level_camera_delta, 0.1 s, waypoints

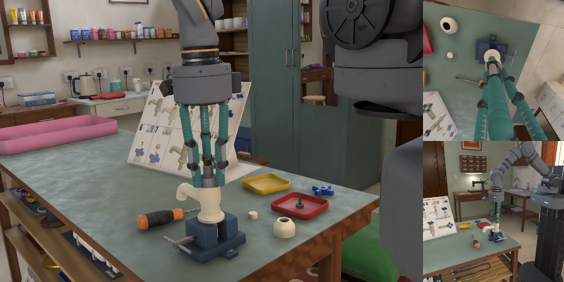R -18 225 652, 1 100 0, 3 0 -100, 31. Base. Camera 365, -1 24 97, 100 6 0

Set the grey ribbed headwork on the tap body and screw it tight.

R500500500500497500491 B500500500
